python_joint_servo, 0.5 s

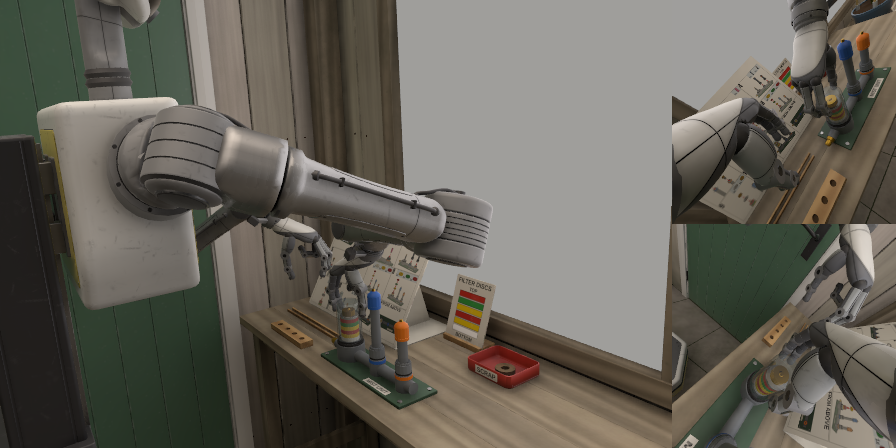R joints 65 27 -79 102 74 -48 -13, 519 113 128, 2 -2 -100, -14 99 -2, 61, tips 12 12 134, 26 89 135, 7 89 135, -11 43 69. L joints 4 37 -12 136 38 -83 10, 499 266 182, 5 -3 -100, -87 50 -5, 59, tips 12 -13 134, 26 -88 135, 7 -88 136, -11 -44 71. Torso joints 797. Base. Camera -111 -901 585, 50 84 -21, 85 -53 -7
right.servo_j([1.136, 0.466, -1.387, 1.786, 1.286, -0.836, -0.219])
right.gripper.move(0.061)
right.move_thumb(0.012, 0.012, 0.134)
right.move_index(0.026, 0.089, 0.135)
right.move_middle(0.007, 0.089, 0.135)
right.move_ring(-0.011, 0.043, 0.069)
left.servo_j([0.076, 0.648, -0.207, 2.382, 0.660, -1.454, 0.182])
left.gripper.move(0.059)
left.move_thumb(0.012, -0.013, 0.134)
left.move_index(0.026, -0.088, 0.135)
left.move_middle(0.007, -0.088, 0.136)
left.move_ring(-0.011, -0.044, 0.071)
torso.move(0.797)
base.move(0.000, 0.000, 0.000)

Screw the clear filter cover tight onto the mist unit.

right.servo_j([1.275, 0.188, -1.291, 1.264, 1.907, -1.464, -1.588])
right.move_thumb(0.013, 0.012, 0.134)
right.move_index(0.026, 0.090, 0.135)
right.move_middle(0.007, 0.090, 0.135)
right.move_ring(-0.011, 0.044, 0.070)
left.servo_j([0.076, 0.649, -0.206, 2.384, 0.660, -1.456, 0.183])
left.move_thumb(0.013, -0.013, 0.134)
left.move_index(0.026, -0.089, 0.135)
left.move_middle(0.007, -0.089, 0.136)
left.move_ring(-0.011, -0.043, 0.071)
